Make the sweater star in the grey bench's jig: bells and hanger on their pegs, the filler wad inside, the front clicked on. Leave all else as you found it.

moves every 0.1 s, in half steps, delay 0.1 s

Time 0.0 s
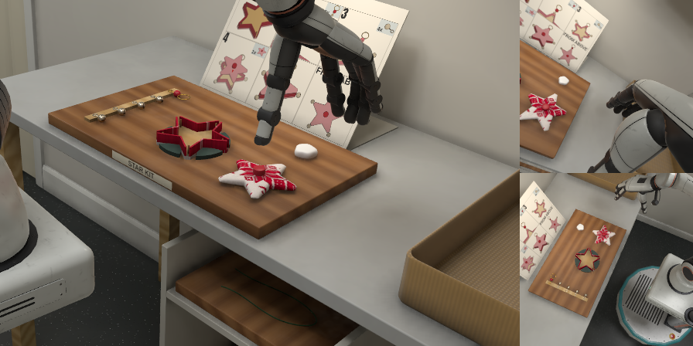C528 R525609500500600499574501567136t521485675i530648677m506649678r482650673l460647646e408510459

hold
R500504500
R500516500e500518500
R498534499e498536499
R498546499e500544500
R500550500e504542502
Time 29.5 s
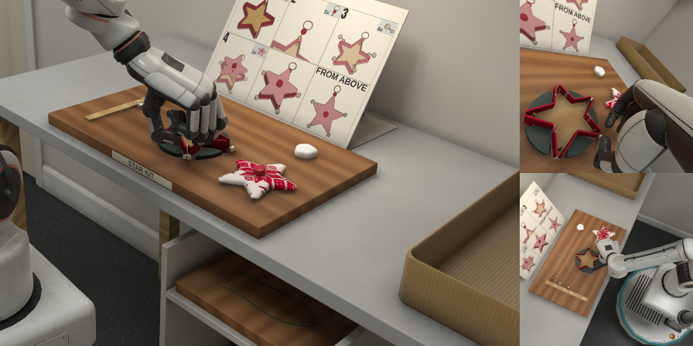C528 R479648555507600500600493495005t524548655i525586657m509562604r486558593l469556584e418532467

R457494590501454498500
R449498604501446498500
R445498614503440497500
R444498615505440498500
R447500610505442498500
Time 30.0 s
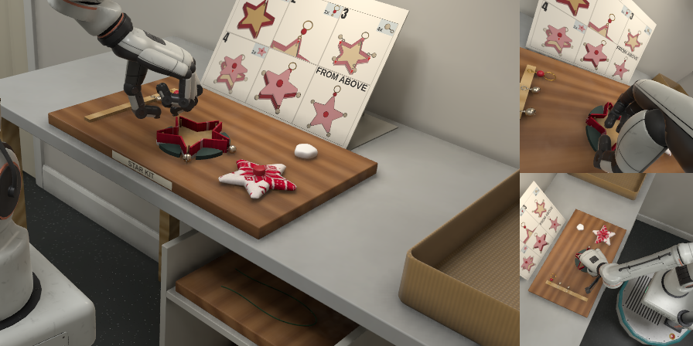C528 R466647582509600502590491542004t524548655i526586657m509561606r486557594l470555585e418533476

R451506599505448498500
R459512580506456501500
R470516559506468501500
R485516535506480501500
R495514513
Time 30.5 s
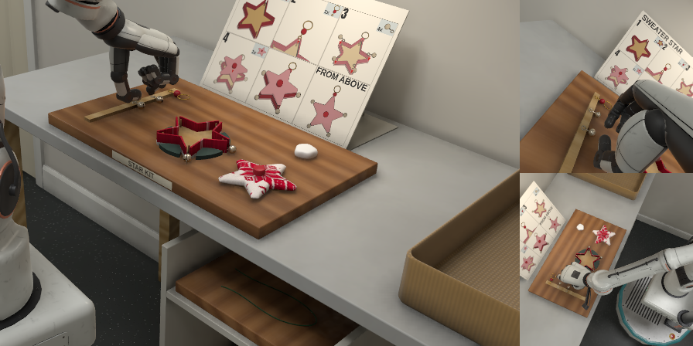C528 R455651605509599507567489574004t524548655i526586657m509561606r486557594l470555585e419535486

R500508500504498502500
hold
hold
hold
R499504497
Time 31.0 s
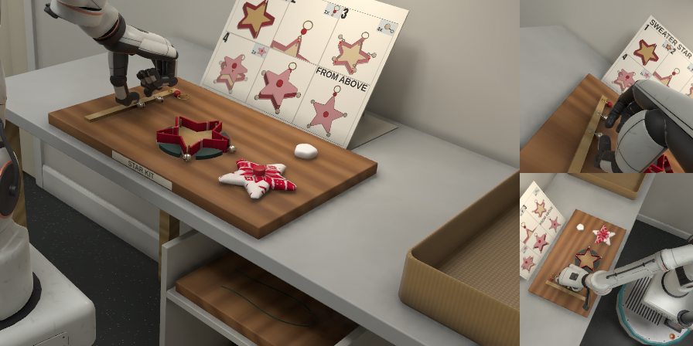C528 R455652606508599509565488575004t524548655i526586657m509561606r486557594l470555585e420536486

R499508497
R497512497
R499514497
R500516496
R500514496
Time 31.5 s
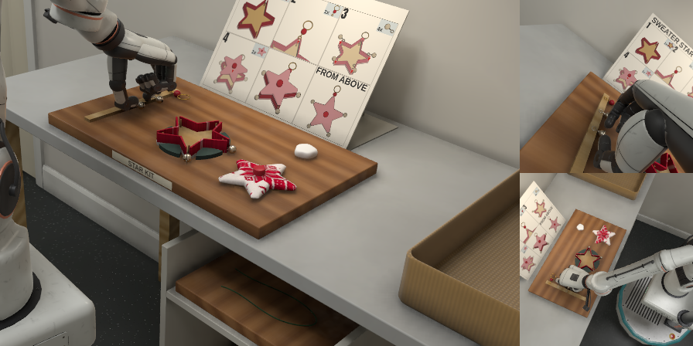C528 R454656606508599509565488575004t524548655i526586657m509561606r486557594l470555585e420536488

R500510496
R501506498t500502500i500496500
R501504498497500503500t500505500i500494500
R501502498493500506500
Rt500499500i500499499
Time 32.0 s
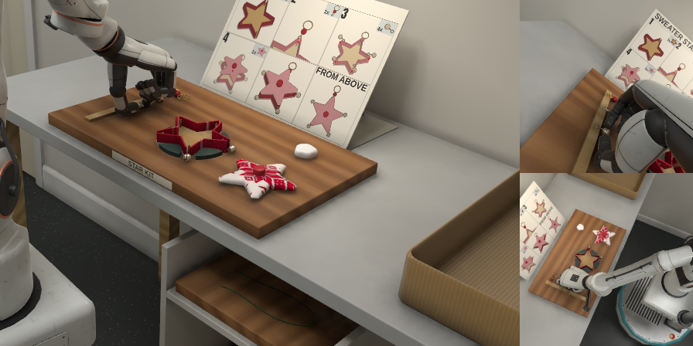C528 R454658605507599508565489575001t524550654i525583657m509561606r486557594l470555585e420536489

Rt501501499i501497498m500500498r500500498l500501498
R501500498m500499495r500500496l501500496
Ri500496498r500500496l501501496
Rt500502499m500500495r500500496l501501496
Ri500497499m500500495r500500496l501501496
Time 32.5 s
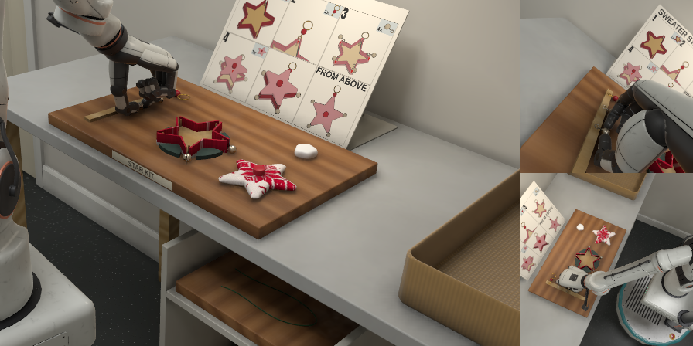C528 R454658605506600506565492575000t525550654i526582657m509561601r486557590l470556581e420537490

R501498498
R501490498m500501497r500501497l500501497
R499480497
R500468496500502500500m500502498r500502498
R501460494500508500500
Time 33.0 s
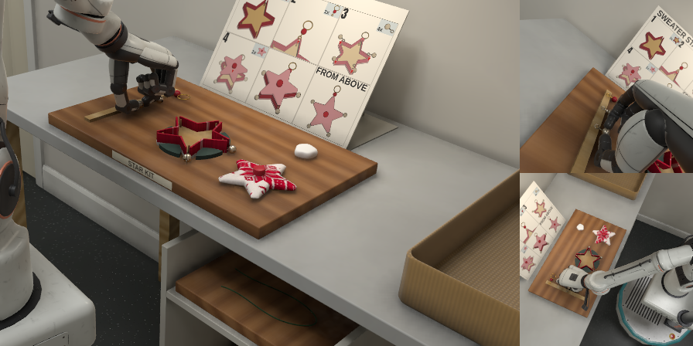C528 R454655605506600506566492575001t524550654i526582657m509562596r486558585l470558576e420536487

R502460486500520500500
R503466477499536502500
R505478467499552502500
R508490460500566500500
R510498452498580499500
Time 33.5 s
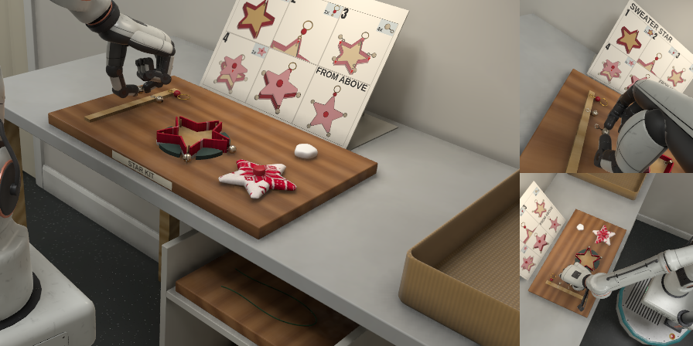C528 R455647599506600505587492549002t524550654i526582657m509563594r486559584l470558576e418535486

R511502448497588501500
R511502444497594501500
R513502440496598500500
R513502440495600502500
R514502443495596502500
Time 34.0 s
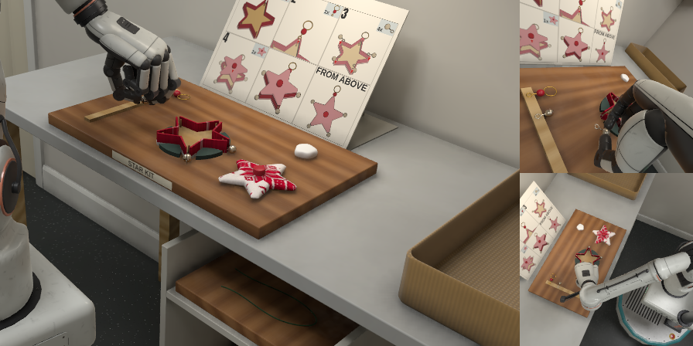C528 R458647586508600500596493475002t524550654i526582657m509563594r486559584l470558576e417539496

R513502445496592500500
R511504448497586501500
R511506453497576503500
R511508459497564503500
R509514469497548501500
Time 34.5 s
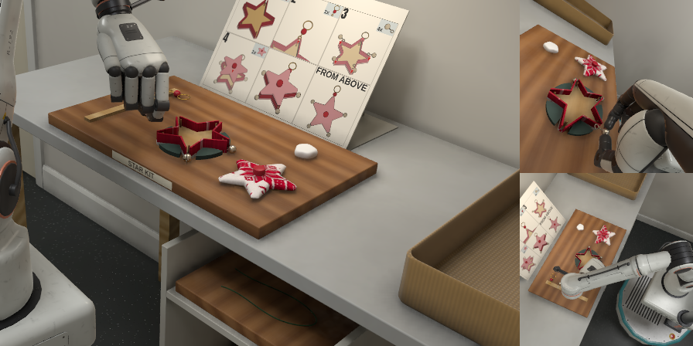C528 R461647571504600494541493409002t524550654i526582657m509563594r486559584l470558576e425546508

R507520479497534501500
R503518488497518501500
R502512494
hold
hold
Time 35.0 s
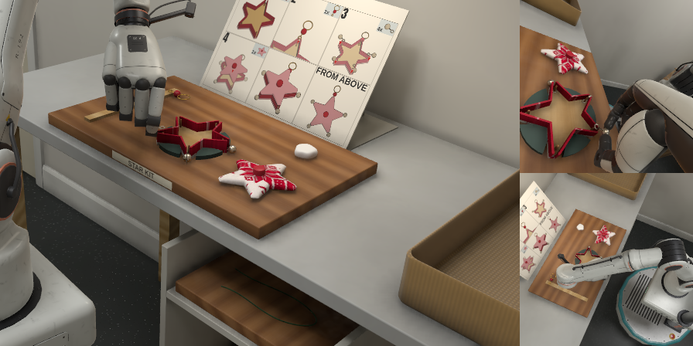C528 R462652567502600492521492403002t524550654i526582657m509563594r486559584l470558576e427548511

hold
R502502496
R502504496
R502504496
R499502497
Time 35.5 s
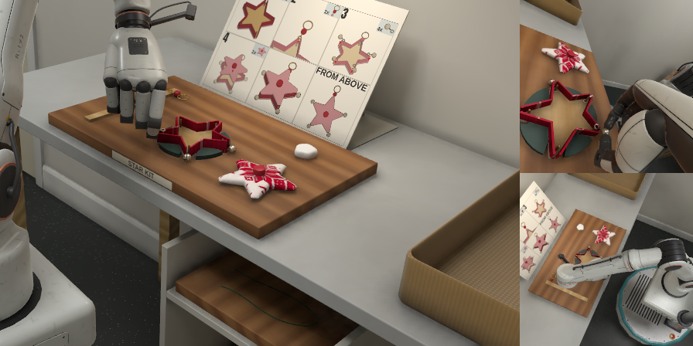C528 R462653567502600492521492403002t524550654i526582657m509563594r486559584l470558576e428548511

hold
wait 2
R501500498
hold
R502500496
hold
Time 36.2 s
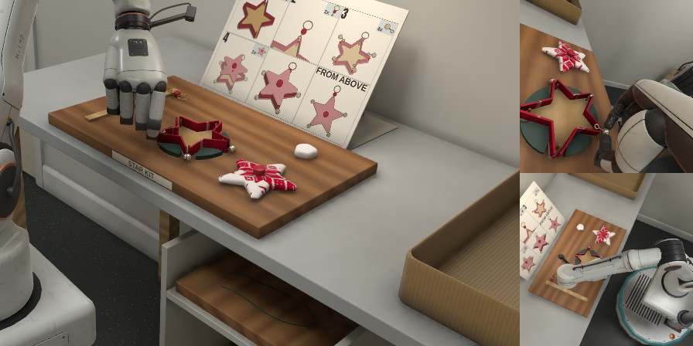C528 R462653567502600492521492403002t524550654i526582657m509563594r486559584l470558576e428549511

R501500498
R501504498
R499506497
R499506497
R499504497
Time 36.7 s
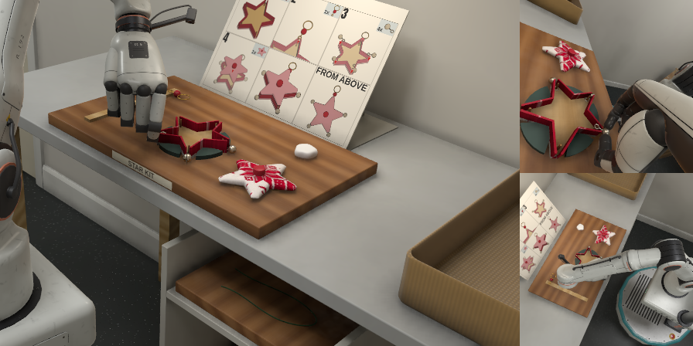C528 R462654567502600492521492403002t524550654i526582657m509563594r486559584l470558576e428549512

hold
hold
hold
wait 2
R501502498
R501508498
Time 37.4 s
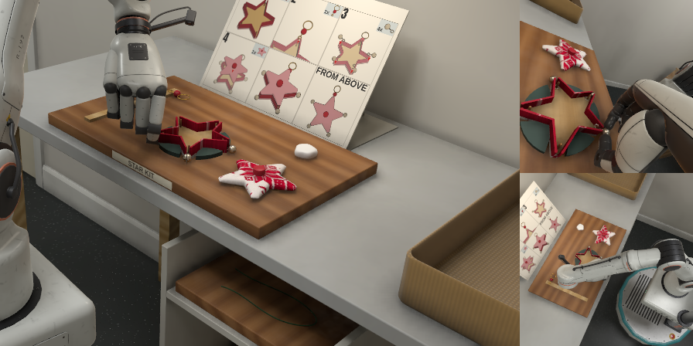C528 R462655567502600492521492403002t524550654i526582657m509563594r486559584l470558576e428549512

R501510498
R501508498
R501504498
R499502497i500498499
R499500497t500501500i500499500
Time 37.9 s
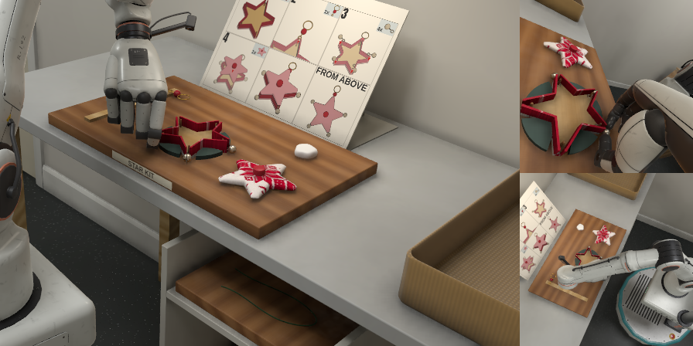C528 R463658567502600492521492403002t524550654i526582657m509563594r486559584l470558576e428550513

Rt500499500i500501500
Rt500498500
Rt500498500i500502500
Rt500498500i500502500
hold
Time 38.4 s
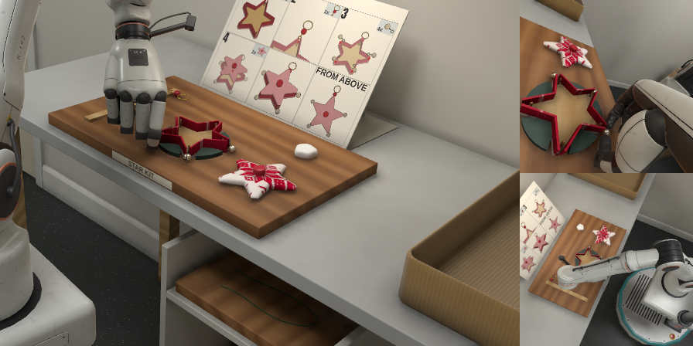C528 R462658567502600492521492403005t524548654i526584657m509563594r486559584l470558576e428550513

Rt500498500
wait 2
R501490498
R501480498
R501468498t500501500i499501499m500499504r500499503l500499502
R498464499t500502500m500499507r499500504l501497504
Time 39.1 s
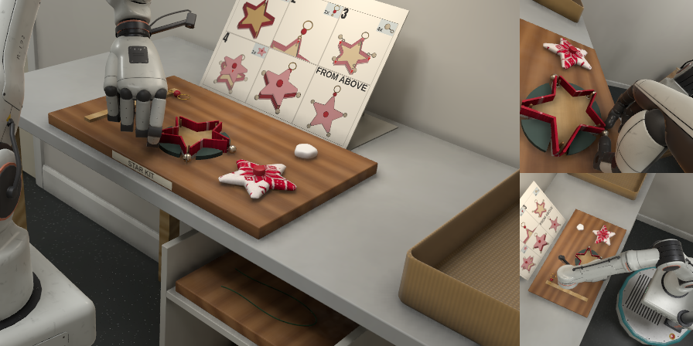C528 R463655567502600492521492403007t524546654i525585657m509563594r486559584l470558576e428549512

R498464504500492500500m500499507r499501505l501497504
R500468511500482500500m500500506r499501504l501498504
R499478523500466500500i500499500r500500503
R498492534498452499500m500500503l500500502
R499498543499440497500r500499502l500501502
